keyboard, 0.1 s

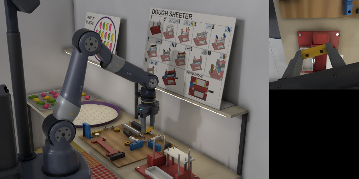R 60 677 1536, 0 100 0, 63 0 78, 51. Base. Camera 1669, 0 31 95, 100 0 0

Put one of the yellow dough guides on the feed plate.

> d24 f3 s4 e4 x9
